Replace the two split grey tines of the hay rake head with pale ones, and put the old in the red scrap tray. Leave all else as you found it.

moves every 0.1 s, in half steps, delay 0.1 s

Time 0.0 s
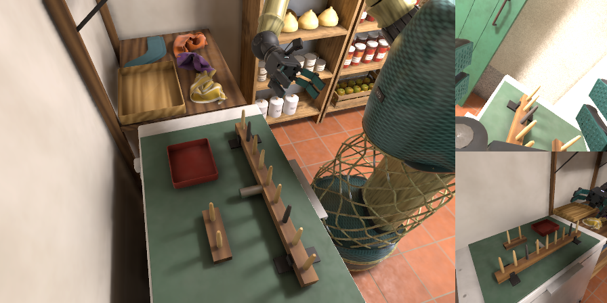C549 R550604392536507407413468463112e569529535

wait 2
R501502497502500499500
R500506493503502498500e497506502
R498510489505504497500e495510506
R498514489508506497500e493512507
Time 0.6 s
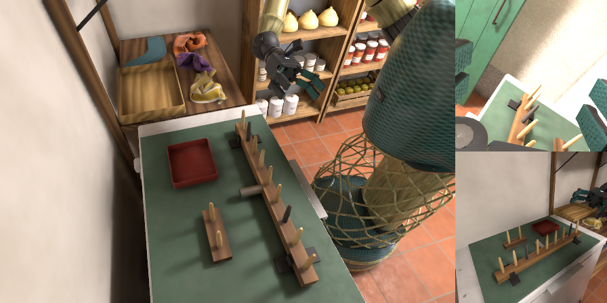C549 R550605391535508407412470464112e568529535

R498516487509508496500e493512507
R498520482511510495500e490516507
R497524481513512494500e488520508
R494526480514514493500e488524511
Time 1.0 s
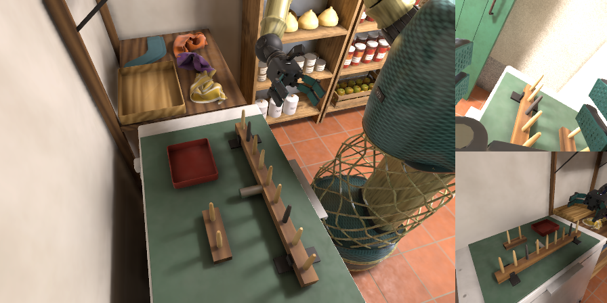C549 R550609388530514406409476467112e566532536

R492526481514516493500e488526511
R492528481516518492500e486528512
R492530481518520490500e485530513
R492532484519520489500e485534513
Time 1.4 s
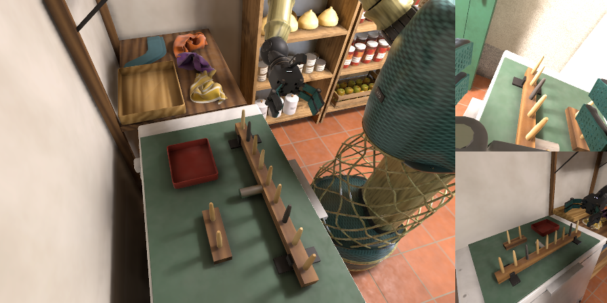C549 R548615384519524405404485477112e563538538

R489532488519522489500e486536515
R487532492520526491500e485538517
R488530496520526491500e485538517
R488528501519528489500
